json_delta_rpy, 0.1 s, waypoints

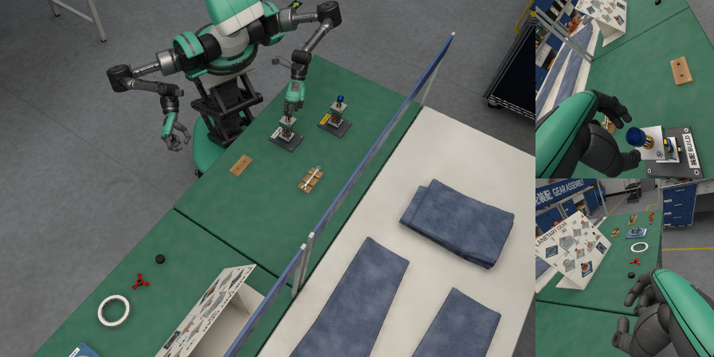R 529 -455 271, 70 26 -67, 34 -94 -2, 7, tips 17 32 106, 18 63 108, 7 43 74, -10 40 66, -21 39 59. L 531 23 200, 0 -1 -100, -70 71 -1, 40, tips 15 -19 124, 24 -75 125, 6 -74 125, -9 -40 66, -22 -39 59. Base. Camera 1510 -753 1574, -45 31 -84, 55 84 2

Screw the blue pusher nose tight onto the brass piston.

{"right": {"position": {"x": 0.0, "y": 0.4, "z": 0.1}, "rotation": {"roll": 0.0, "pitch": 0.1, "yaw": 0.3}, "grip": 0.08, "thumb": {"thumb_x": 0.1, "thumb_y": -0.1, "thumb_z": 0.0}, "index": {"index_x": -0.5, "index_y": 0.0, "index_z": -0.2}, "middle": {"middle_x": 0.0, "middle_y": 0.4, "middle_z": -0.8}, "ring": {"ring_x": 0.0, "ring_y": -0.3, "ring_z": -0.3}, "little": {"little_x": 0.4, "little_y": 0.3, "little_z": -0.7}}, "left": {"position": {"x": -0.4, "y": 5.6, "z": 12.8}, "rotation": {"roll": 0.0, "pitch": 0.0, "yaw": -0.4}, "grip": 0.42, "thumb": {"thumb_x": 0.5, "thumb_y": -0.3, "thumb_z": 0.0}, "index": {"index_x": -0.2, "index_y": -0.3, "index_z": 0.0}, "middle": {"middle_x": 0.0, "middle_y": -0.2, "middle_z": 0.0}, "ring": {"ring_x": 0.0, "ring_y": 0.5, "ring_z": -0.7}, "little": {"little_x": 0.6, "little_y": 0.0, "little_z": -0.7}}, "base": {"forward": -0.1, "left": 0.3, "turn_left": 0.0}}
